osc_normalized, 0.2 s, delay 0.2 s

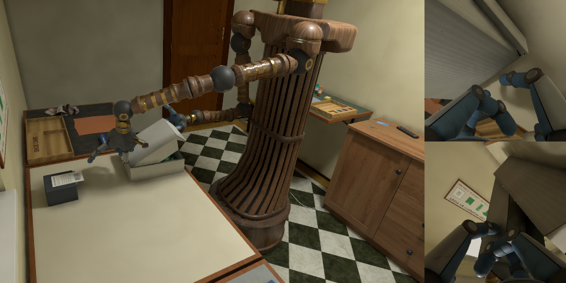R 672 -80 900, 96 28 0, -28 96 0, 0, tips 0 -3 175, -26 0 114, 1 13 181, -140 0 161. L 901 59 852, -2 -31 -95, 6 95 -31, 31, tips 0 24 176, -26 0 113, 0 -27 179, -139 0 161. Base. Camera 1173 1208 1568, -49 -74 -47, -86 51 9

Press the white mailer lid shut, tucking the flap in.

[0.000, 0.000, 0.000, 0.000, 0.000, 0.000, 1.00, 0.000, 0.000, 0.000, 0.000, 0.000, 0.000, 0.000, 0.000, 0.000, 0.000, 0.000, 0.000, -0.002, -0.003, -0.031, 0.000, 0.000, 0.000, 0.68, 0.000, 0.000, 0.000, 0.000, 0.000, 0.000, 0.000, 0.000, 0.000, 0.000, 0.000, 0.000, 0.000, 0.000, 0.000]
